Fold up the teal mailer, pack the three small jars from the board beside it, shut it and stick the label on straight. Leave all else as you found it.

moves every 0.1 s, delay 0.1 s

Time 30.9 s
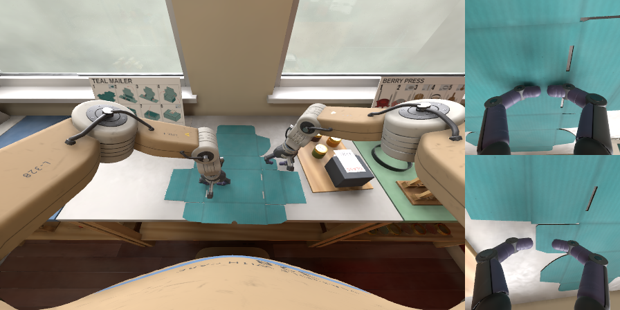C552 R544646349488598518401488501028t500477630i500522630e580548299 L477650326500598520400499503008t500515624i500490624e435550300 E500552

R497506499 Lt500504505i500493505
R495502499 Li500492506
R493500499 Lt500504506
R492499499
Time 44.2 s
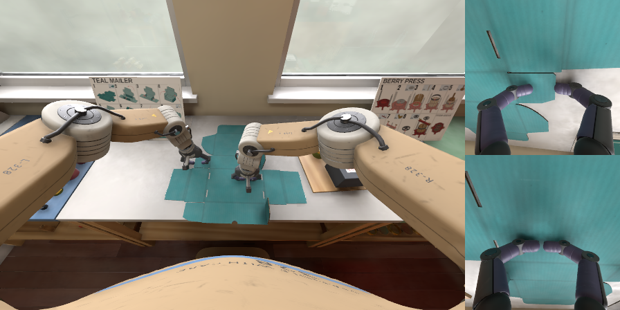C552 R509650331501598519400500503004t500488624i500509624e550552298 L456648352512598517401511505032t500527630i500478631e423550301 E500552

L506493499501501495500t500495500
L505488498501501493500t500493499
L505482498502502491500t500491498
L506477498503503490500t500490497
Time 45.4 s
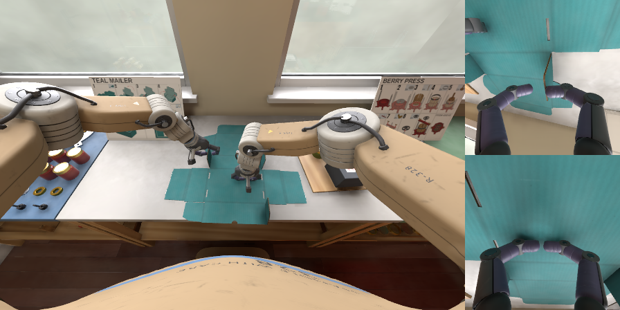C552 R509650331501598519400500503005t500488624i500509624e550552299 L472633352530592527405528512020t500514625i500478631e413542301 E500552

L532514499502499503500t500506504
L528518499501498506500t500505503
L520521499501497507500t500504502
L514520498501497507500t500503501
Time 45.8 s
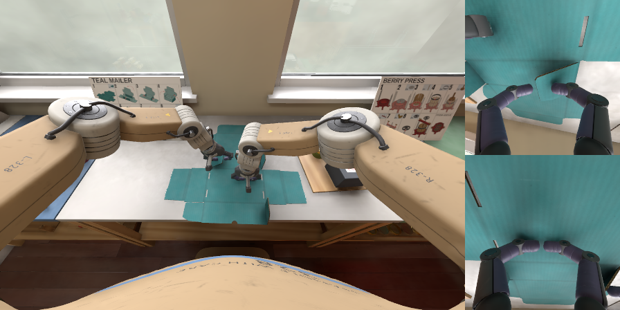C552 R509650331501598519400500503005t500488624i500509624e550552298 L484641352524593529403522510028t500522631i500478631e428548301 E500552

L508513498501498505500
L503504499
L501502499500500501500
hold
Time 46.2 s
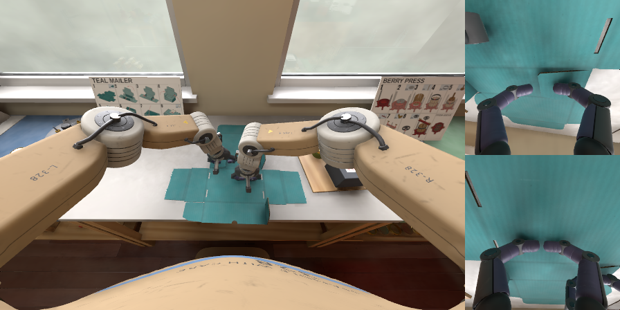C552 R509650331501598519400500503005t500488624i500509624e550552299 L486646352517594530402516508030t500524630i500478631e438552299 E500552

hold
Lt500500502
L498494498500501498500t500510502i500491500
L491482499500502495500t500511502
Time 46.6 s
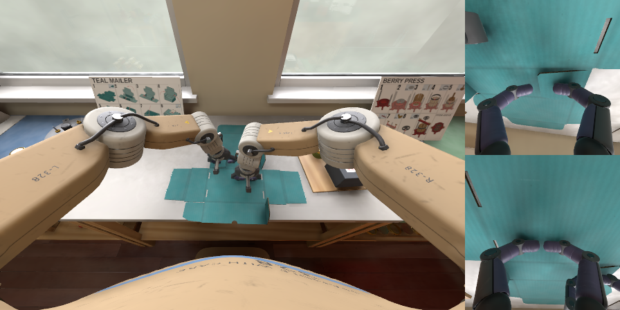C552 R509650331501598519400500503005t500488624i500509624e549552299 L486645352517594530401515508030t500524630i500477631e439552299 E500552

L480474496500501495500t500511501e461480509
L472476487500500498500t500506500e459477506
L467484474496500501500t500500499
L462492462489500503500t500496499
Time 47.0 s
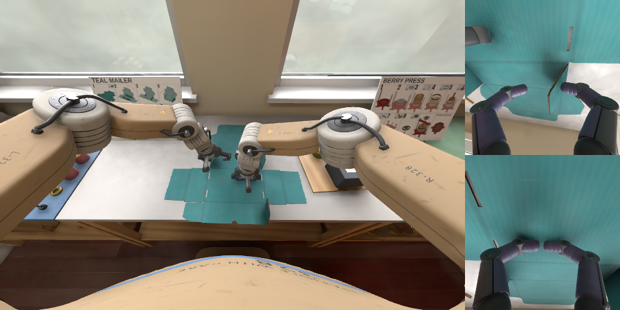C552 R509650331501598519400500503005t500488624i500509624e550552298 L477637348521593530402519509051t500536631i500469631e425545301 E500552

L459497463488499503500
L456498474493499502500
L453498482497500502500
L452498484
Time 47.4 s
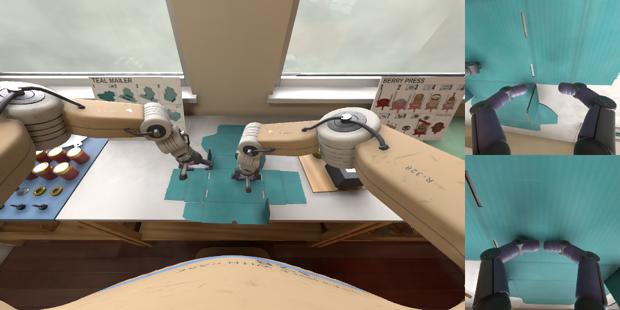C552 R509650331501598519400500503005t500488624i500509624e550552298 L459636335517597519402517506047t500532631i500469631e407541300 E500552

L453499485e460494484
L453499485499500501500e464494483
L460506487e471500484
L472519490499500501500
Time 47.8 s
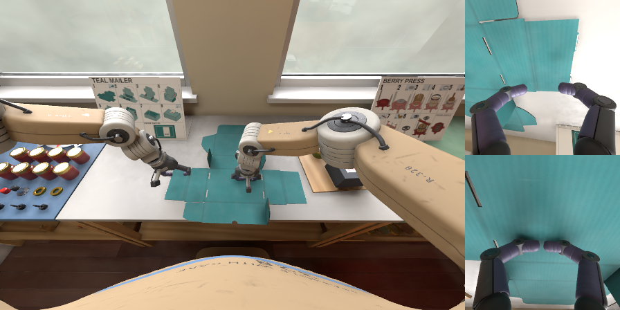C552 R509650331501598519400500503005t500488624i500509624e550552298 L438636329516597518401516506047t500532631i500469631e389538293 E500552

L484522494
L493513497
L498503499
hold
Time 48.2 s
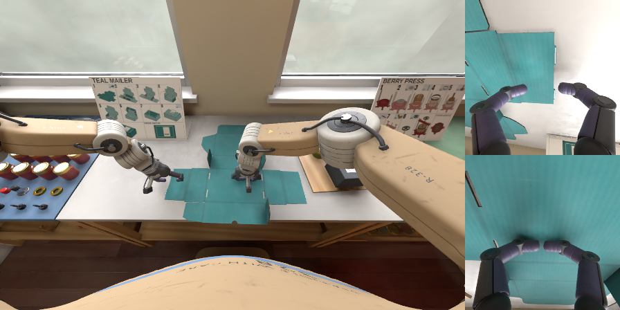C552 R509650331501598519400500503005t500488624i500509624e550552298 L432643327516597517401515506047t500532631i500469631e385542289 E500552

L500499499
hold
hold
L502505499500500502500
L504510499500499503500
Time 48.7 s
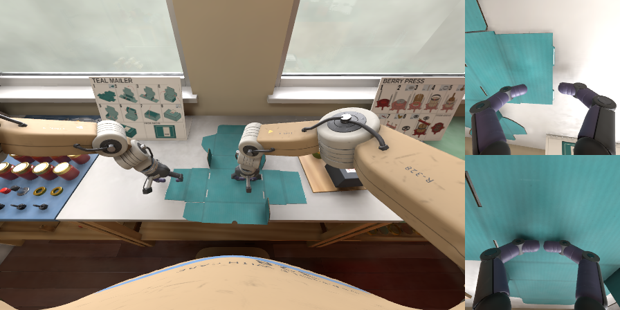C552 R509650331501598519400500503005t500488624i500509625e550552298 L431644327515597517401515506047t500532631i500469631e384543289 E500552

L504510499
L503507498500500501500
L505502498
L508499499
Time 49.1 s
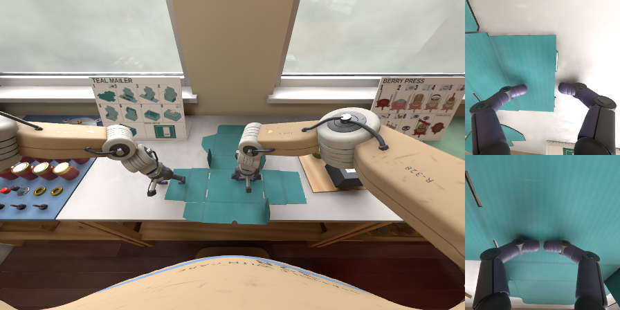C552 R509650331501598519400500503005t500488624i500509624e550552298 L432648326513598517401512505047t500532630i500469631e387545291 E500552

L509499499
L507499499500500499500
L505495499498501490500t500499500
L502492499497503479500t500497500
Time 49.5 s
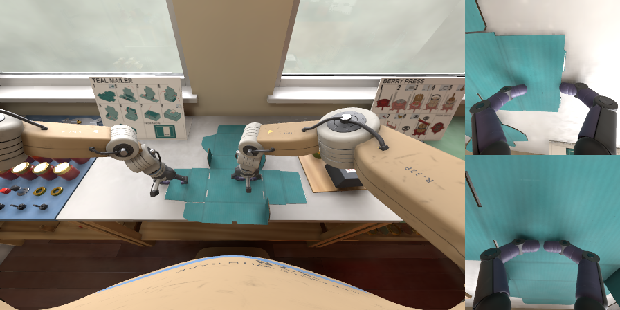C552 R509650331501598519400500503005t500488624i500509624e550552298 L435648326514598517401514505050t500535631i500469631e389546292 E500552

L499488499496504472500
L499485499495504470500t500494499
L499482500494504470500t500493499
L501478501494503469500t500492498
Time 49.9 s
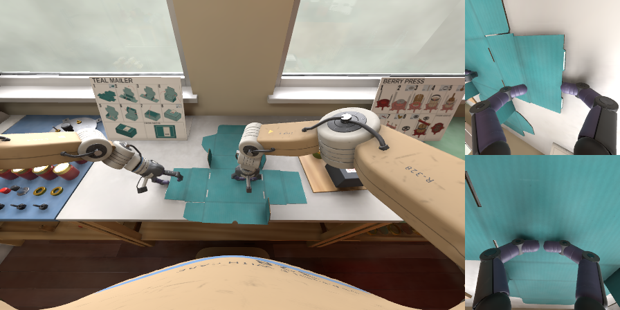C552 R510650331501598519400501503006t500487624i500509625e551552299 L435643326552585508414551507051t500536631i500469631e377548282 E500552

L504475501495502470500t500491498
L509473501495502471500
L515474500495502477500t500494500
L519478500496501482500
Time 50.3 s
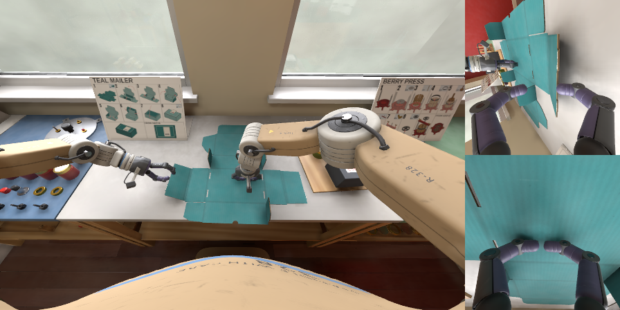C552 R510650331501598519400500503006t500487624i500509625e551552299 L436632326582558500443582504043t500528628i500469631e375553278 E500552

L519491499497500490500
L517505499t500502502
L515515498500500500500t500505504
L513518499t500505503
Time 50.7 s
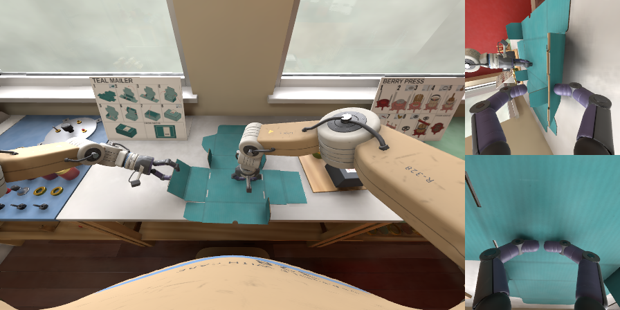C552 R509650331501598519400500503006t500487624i500510625e550552299 L443630326588548497452588501041t500527629i500469631e377557279 E500552

L511504499500500502500t500504502
L511486498500500503500
L515474498501500504500t500502501e492480502
L522469499501500504500
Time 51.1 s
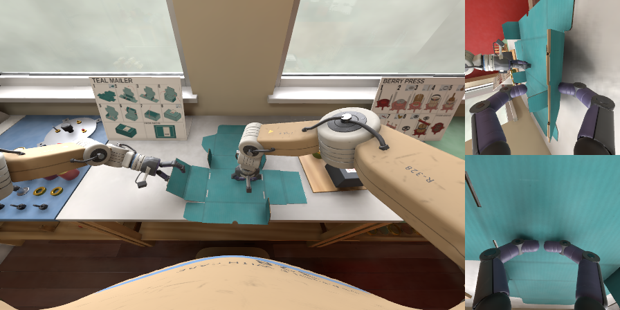C552 R509650331501598519400500503006t500487624i500510625e550552298 L447630326586551497450586501047t500533631i500469631e378558280 E500552

L531467499500500504500
L537469498500500505500t500499500
L542475498500500505500
L545481498500500504500
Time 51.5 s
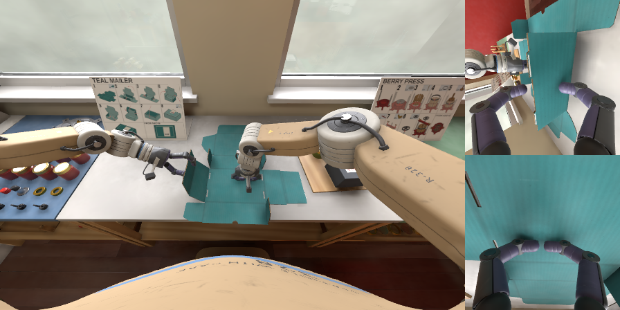C552 R509650331501598519400500503006t500487624i500510625e550552299 L461618326582557498443582502048t500533632i500469631e377550281 E500552

L544490498500500504500
L540496498500500504500t500499500
L525499498
L509499498
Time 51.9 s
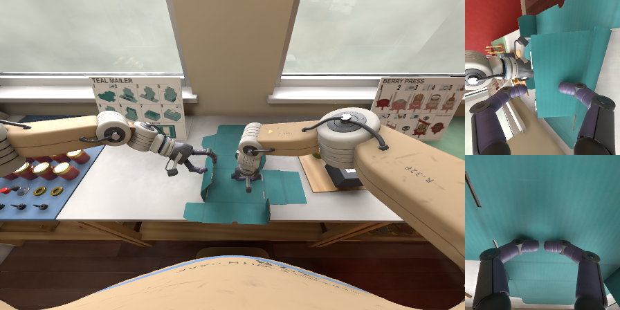C552 R509650331501598519400500503006t500487624i500510625e550552298 L478614325579561498439579502047t500533632i500469631e384549288 E500552

Lt500499501e502496503
hold
hold
L484499485504500512500t500496499i500505500
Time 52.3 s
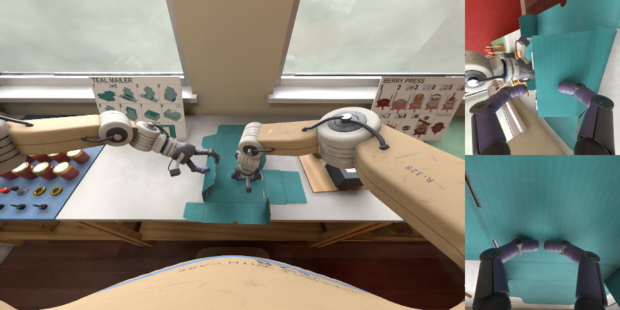C552 R509650331501598519400500503006t500487624i500510625e550552299 L478614325579561498439579501046t500532632i500469631e386548289 E500552

L468500469507500524500t500491498
L459504457508499528500i500505500
L460511453507498528500i500505500
L466518455507498529500t500501499i500503499
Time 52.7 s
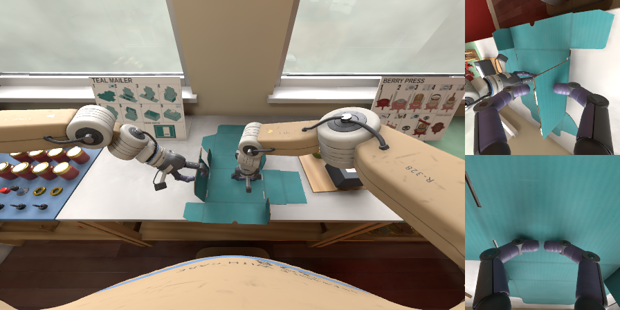C552 R509650331501598519400500503006t500487624i500510625e550552299 L464616312556583506417556507033t500524631i500474631e380539286 E500552

L473524462507497529500t500500498i500504498
L483532479506497523500t500498498i500506497
L489540493504498517500t500496499i500506498
L493543498501499512500t500501501i500499501e527523514
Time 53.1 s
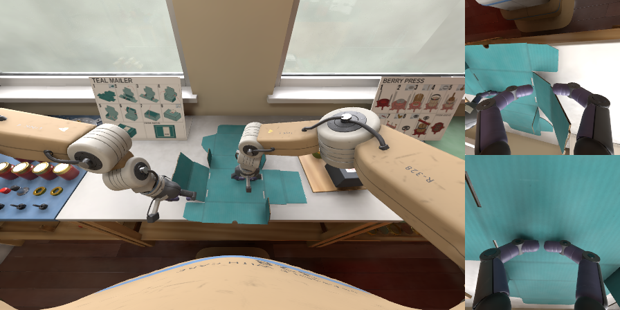C552 R509650331501598519400500503006t500487624i500510625e550552299 L453629300523596516403522506027t500523629i500479629e387537292 E500552

L496540499501499508500t500501501i500497502e521524508
L499525499501499504500i500497502
L500510499t500500501
L500502499500500501500
